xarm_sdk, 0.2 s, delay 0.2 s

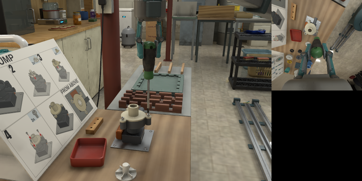R 784 382 269, 0 0 -100, -91 -41 0, 32. Base. Camera 678 1035 407, 20 -92 -35, -98 -21 0
arm.set_servo_cartesian([784.0, 382.4, 268.8, -179.9, 0.1, -65.7])
arm.set_gripper_position(284)
base.move(0.0, 0.0, 0.0)

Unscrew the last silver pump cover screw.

arm.set_servo_cartesian([784.3, 381.4, 269.4, -179.9, 0.1, -129.6])
arm.set_gripper_position(1)
base.move(0.0, -0.2, 0.0)
